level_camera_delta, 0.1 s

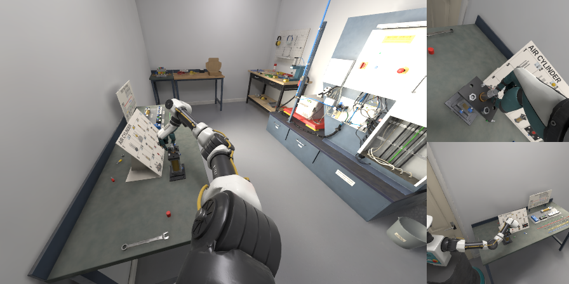R -236 474 609, -1 100 0, -88 -1 -47, 3, tips 14 33 124, 17 56 126, 6 45 70, -10 42 62, -21 40 57. Base. Head -74 35. Camera 1510, 1 58 82, 100 -1 0

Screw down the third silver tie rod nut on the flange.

R500500500500500500505t503496500i498505500m500500500r500500500l500500499 B500500500 E500500
